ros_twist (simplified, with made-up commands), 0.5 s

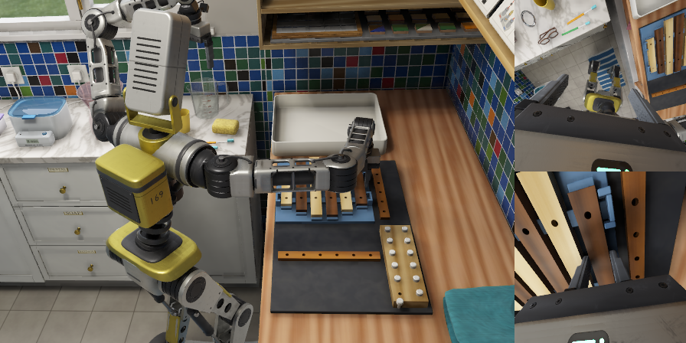R 506 -374 43, 0 0 -100, 57 -82 0, 35. L 323 111 427, 0 0 -100, 0 -100 0, 110. Base. Camera -727 -1005 1132, 61 52 -60, 62 -78 -6

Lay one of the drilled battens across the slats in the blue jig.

right_twist: {linear: {x: 0.058, y: -0.079, z: 0.055}, angular: {x: 0.00, y: 0.00, z: 0.00}}
right_gripper: {position: 0.035}
left_twist: {linear: {x: 0.000, y: 0.000, z: 0.000}, angular: {x: 0.00, y: 0.00, z: 0.00}}
left_gripper: {position: 0.110}
cmd_vel: {linear: {x: 0.000, y: 0.000}, angular: {z: 0.000}}
